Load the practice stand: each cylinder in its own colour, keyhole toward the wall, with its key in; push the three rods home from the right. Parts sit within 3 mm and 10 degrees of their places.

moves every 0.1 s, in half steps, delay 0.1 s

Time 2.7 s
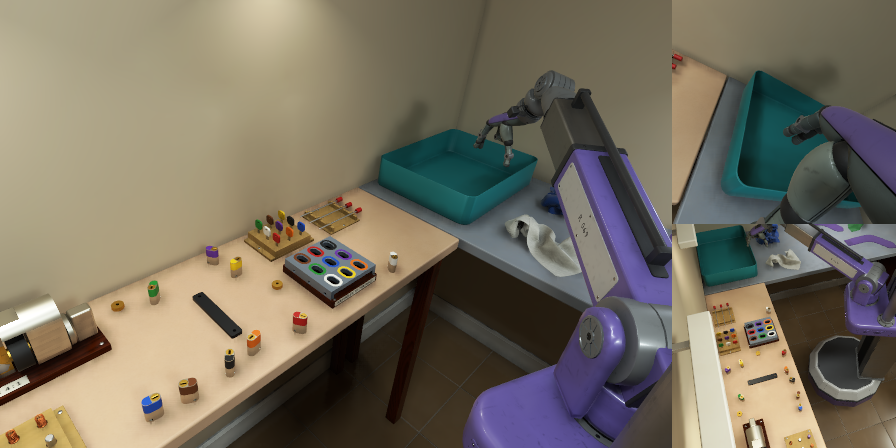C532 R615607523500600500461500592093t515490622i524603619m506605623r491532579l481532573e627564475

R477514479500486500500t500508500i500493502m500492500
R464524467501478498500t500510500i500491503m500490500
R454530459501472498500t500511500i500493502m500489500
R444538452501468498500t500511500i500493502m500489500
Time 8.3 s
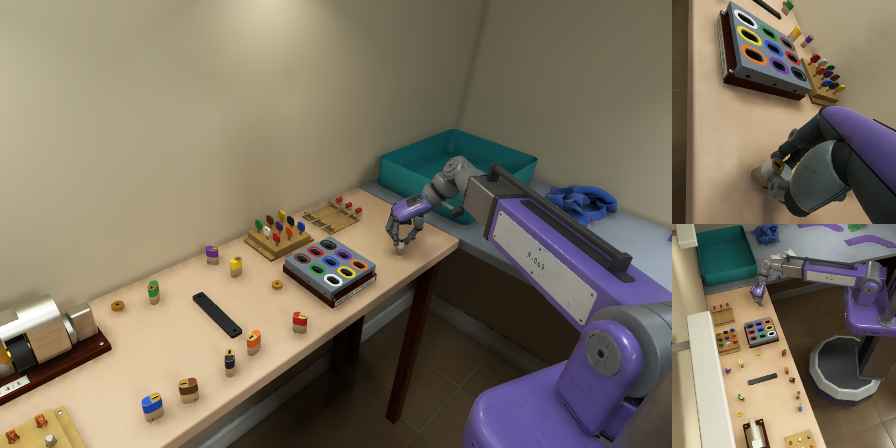C532 R557659488500600509400500495012t515534622i524561623m507560623r492530573l483531565e591607464

R495462493500510500500r500499496l501499496
R484450480500528500500t501515495r500499496l500499496
R468456462500552500500r500499496
R453468452500570500500r500499496
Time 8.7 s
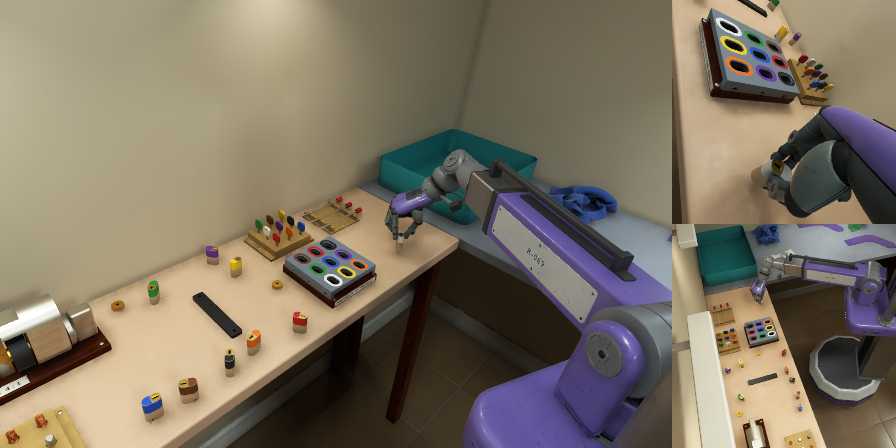C532 R553651483502600508402501520012t515533622i524560622m507560623r492528568l483530559e588601456

R445478454502578501500i499494498r500500496l501501499
R437484466502582501500
R429484480502582501500
R422484480502582501500r499500497l500501499
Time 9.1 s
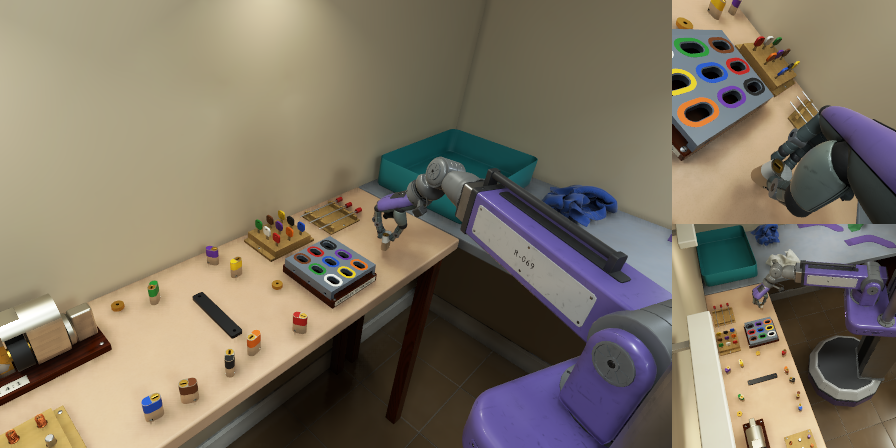C532 R542648478506600506423501564012t515534622i524561622m507560623r492528566l484530558e573598437

R426484469502580501500
R435486451502582501500
R447486435502582501500
R462484420500582500500
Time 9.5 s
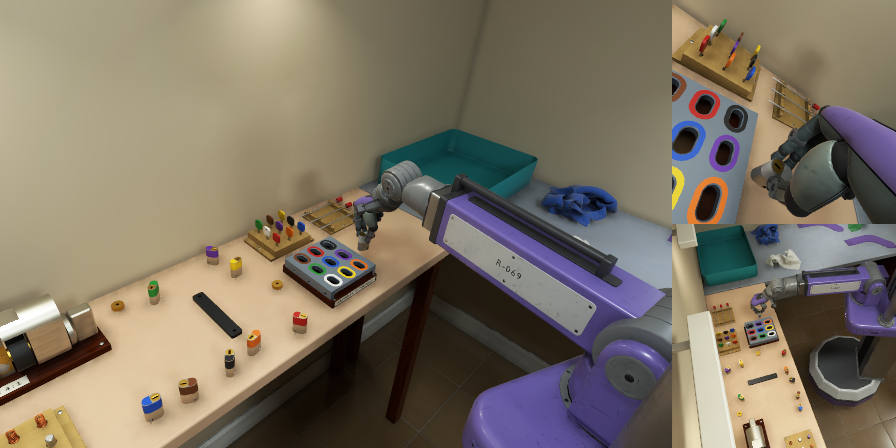C532 R528645469508600503469500595012t515534622i524561622m507560623r492528565l483531556e553596423

R478484411500582500500
R481486414500582500500
R469486426500582500500
R459490441498582499500
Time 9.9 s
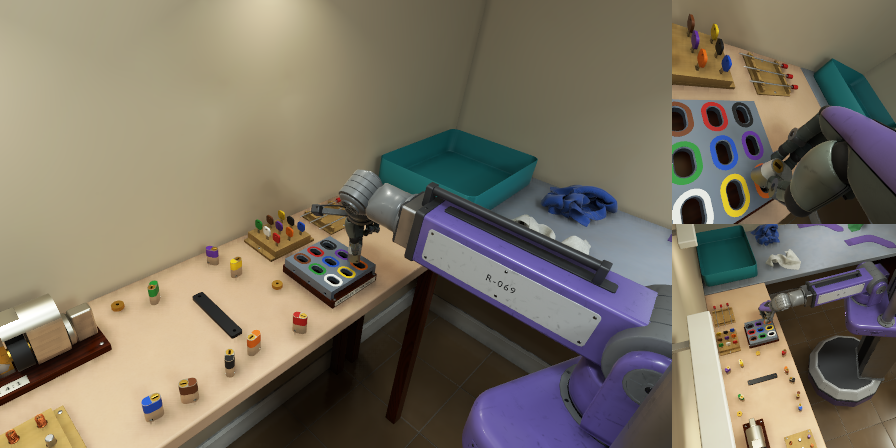C532 R522643452508600499525499597012t515534622i524561622m507560623r492528565l483531556e535594410

R453494447496580498500
R460506456496568498500
R472518469497548501500
R486520483497528501500
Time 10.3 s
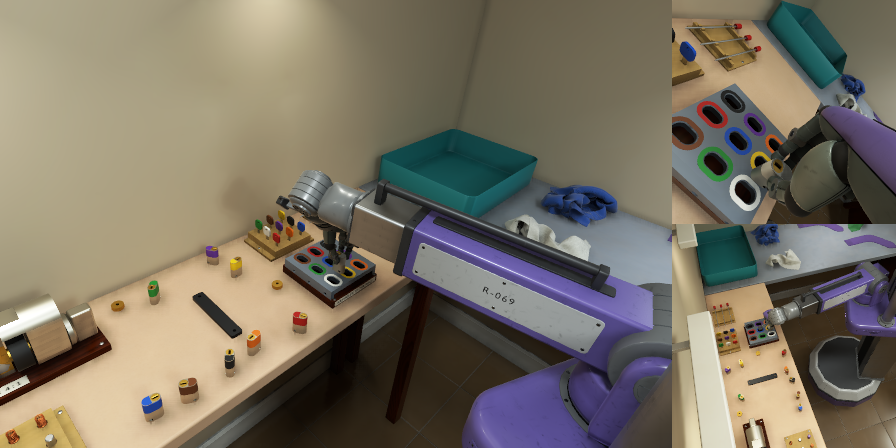C532 R514644443506600496566499575012t515534622i524561622m507560623r492528565l483531556e517595409

R497512494
hold
hold
R501498498498500499500
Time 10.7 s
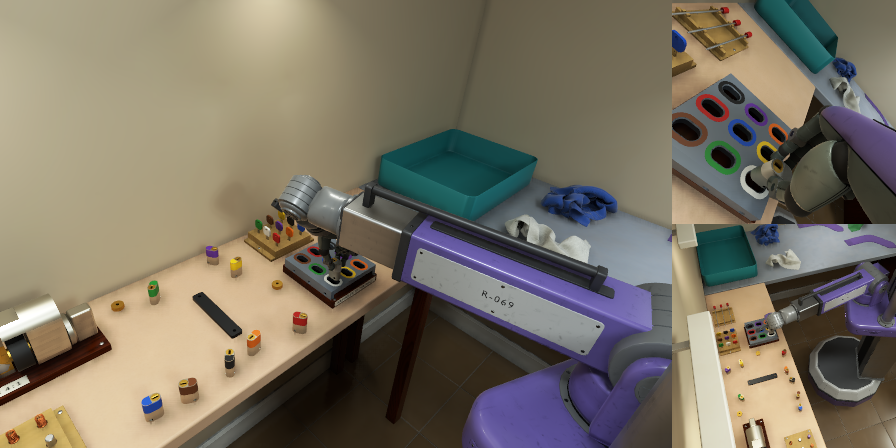C532 R513646442506600495569500572012t515534622i524561622m507560623r492528565l483531556e515596410

hold
hold
R501502498503500499500
R500508496504500497500
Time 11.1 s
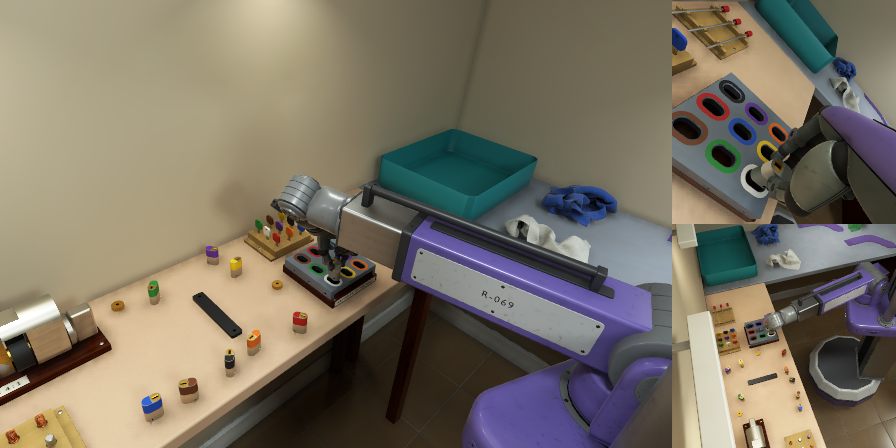C532 R513646442507600495570499572012t515534622i524561622m507560623r492528565l483531556e515596409

R500512496
R501516498
R502518501
R502522501
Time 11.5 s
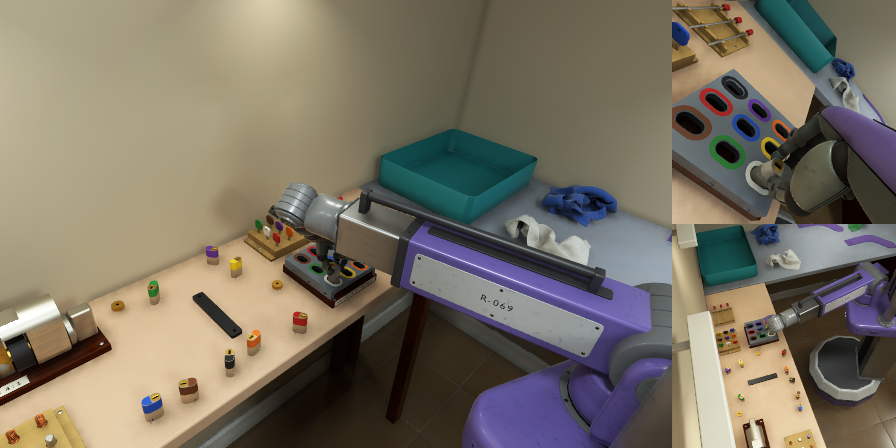C532 R513649442508600496569498572012t515534622i524561622m507560623r492528565l483531556e514600409

R503522499
R503518499
R503508499
hold
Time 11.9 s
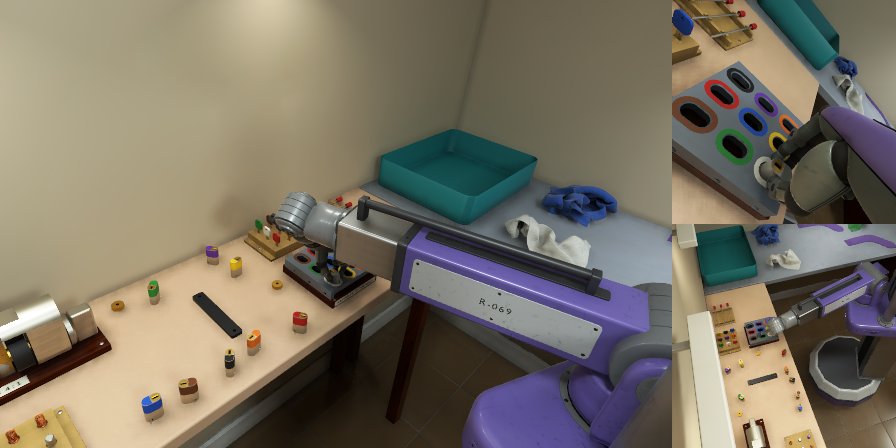C532 R513653442508600496570498572012t515534622i524561622m507560623r492528565l483531556e514603409

hold
R503500499t501508498i500497500m499495498
Rt499500500i500499500m500501500r500500501
Rt500499500i500501500r500500499
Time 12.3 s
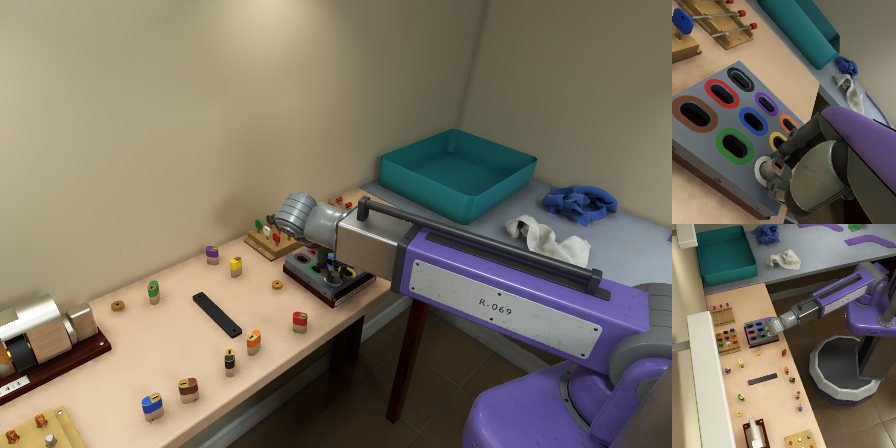C532 R513653442508600496570498572013t515533622i524562623m506561623r492528565l483531556e514603409

R502500501i500502500r500500499
Rt500499500i500501500m500501500r500500499
R502496501t500499500i500502500
R503476499t500495499i500507500m500505499r500500501l500500501
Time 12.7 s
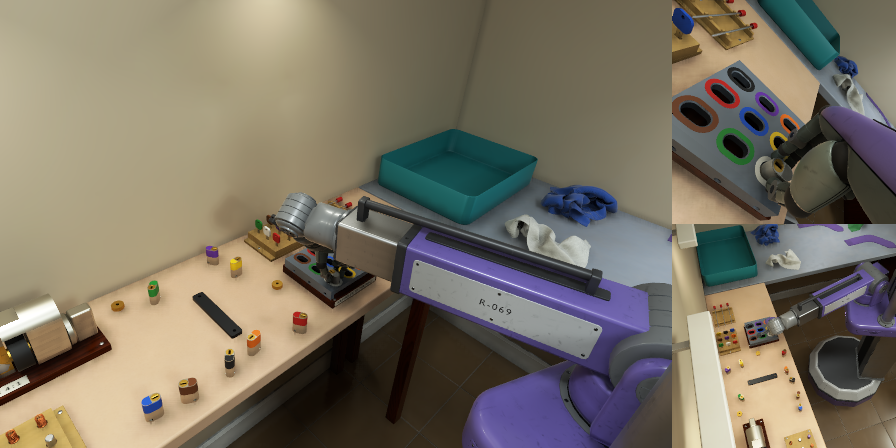C532 R513653442508600496570498572016t515531622i524563623m507562623r492528565l483531557e514603409

R498454492500496500500t500494500i500506500m500507500r500501506l500500502
R473450465502484501500t500495500m500506500l500500509
R448462433501472503500l500501510
R428482411501462503500r499502507l499501507
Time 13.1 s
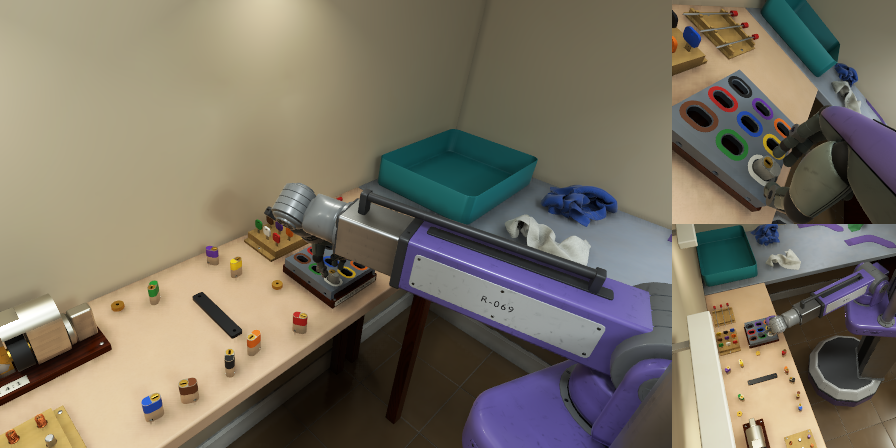C532 R507645435508600497562498578028t515526622i524569623m507569623r492529571l483531563e512596401

R422500401501458503500r500501503l500500502
R417512398500456504500r500501503l500501502
R417514398500456504500r500501503l500501505
R417514398499456506500l500501502
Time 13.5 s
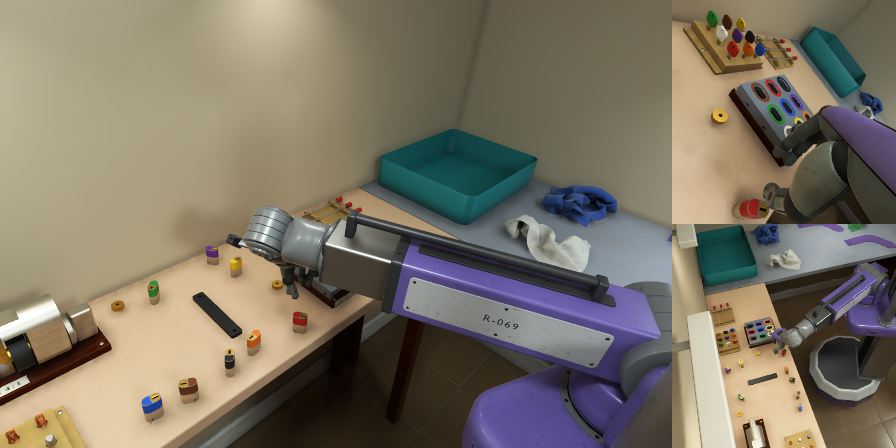C532 R489647413506600500533498594029t515526622i524569623m507569623r492531577l482532568e505597381

R418514396499456506500l500501502
R418514396497456505500l500500502
R417514398497454505500
R417514398497454505500l500500501
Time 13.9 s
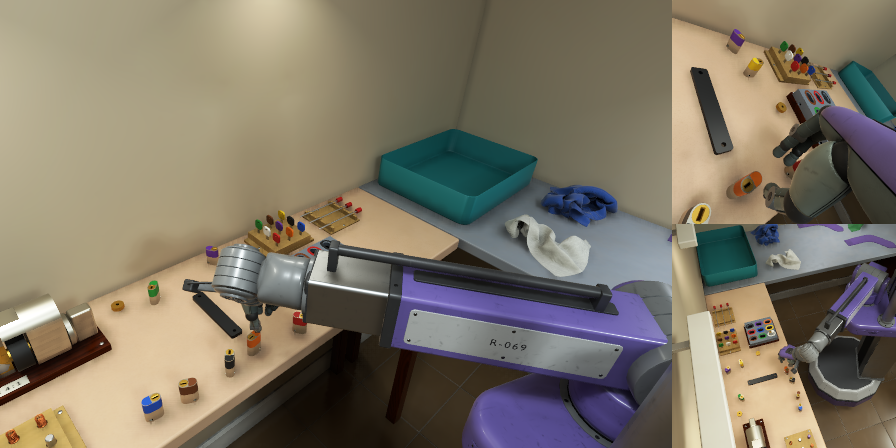C532 R474649395504600501507499600029t515526622i524569623m507569623r492531578l482532570e499599363

R418514399497456505500l500500501
R419514401498458504500
R426512410498460504500
R442508430498468504500
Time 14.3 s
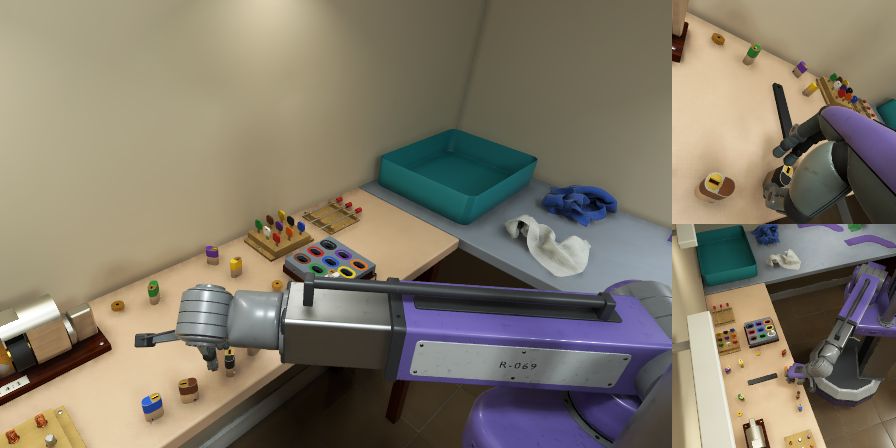C532 R457652376502600502478499597029t515526622i524569623m507569623r492531578l482532570e492602349

R459506450496478503500
R478502474496488503500
hold
hold
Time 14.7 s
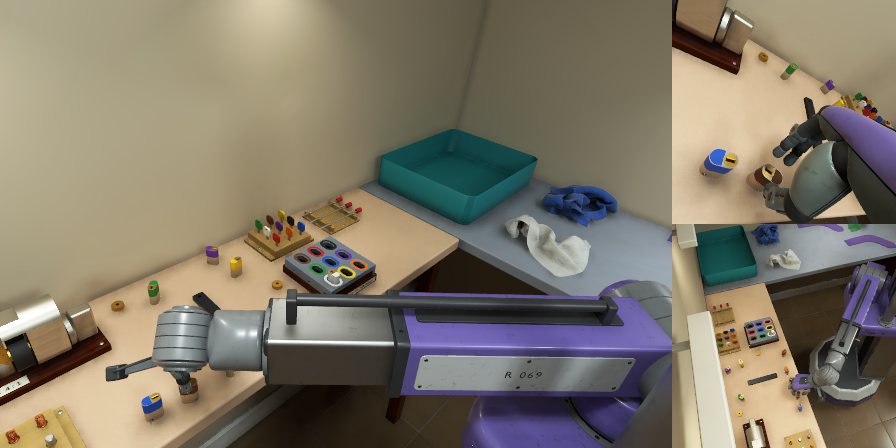C532 R451653369501600500467500595029t515526622i524569623m507569623r492531578l482532570e489602345

hold
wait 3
R501500503
hold
hold
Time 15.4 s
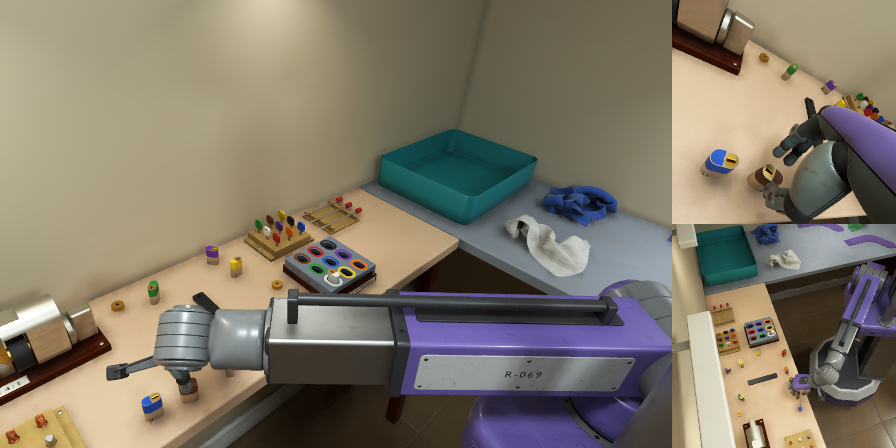C532 R451653369500600500468500595029t515526622i524569623m507569623r492531578l482532570e489602345

hold
R506510501502508501500t500504500i499497500m500496500
R509522500502514501500t500505500i499496500m500494500
R507526499500512500500t500505500i500495500
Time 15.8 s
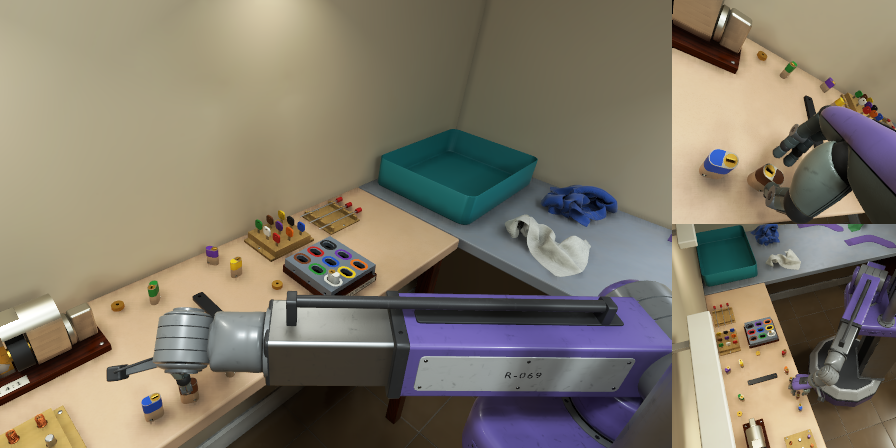C532 R452656369500600501472499596023t515528622i524567623m507566623r492531578l482532570e489604344

R504522502t500505500i500495500m500494500
R502512501t500504500i500495500m500494500
Rt500504500i500495499m500494499
Rt500499500i500495499m500499499
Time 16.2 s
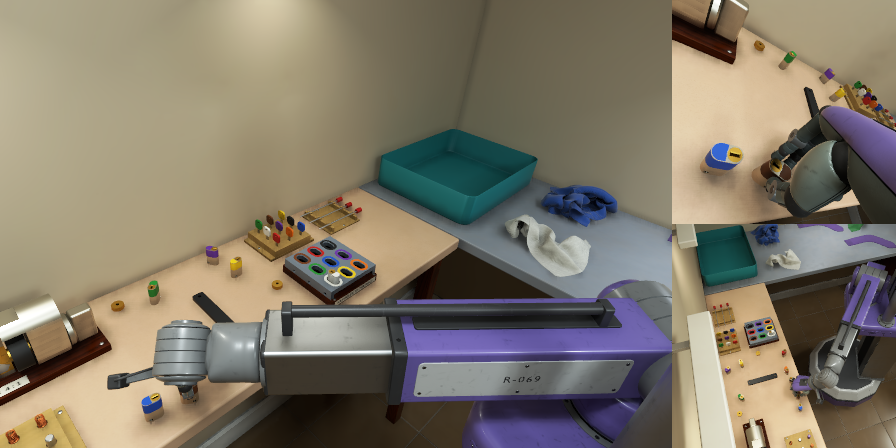C532 R452659369500600500474500597014t515532622i524562623m507561624r492531578l482532570e488607344

Rt501506498i500499500m499497499r500500499l501500500
Rt501512496i499497500m499495498r500499496l501499497
Rt502518494i499495499m499492497l502499496
Rt502515494i499493498r500499496
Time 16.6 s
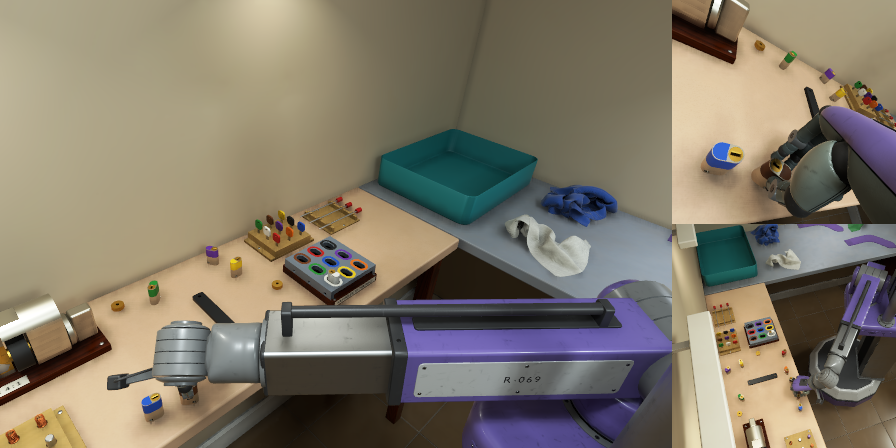C532 R452659369500600500474500597012t515534622i524562623m506560623r492531576l482531568e488607344

Rt502515494i499492498m500490496r500499496l502500496
Rr500499496l501499496
R501484503r500499496l501499496
R503458504t501515495m499491496r500499496l501499496
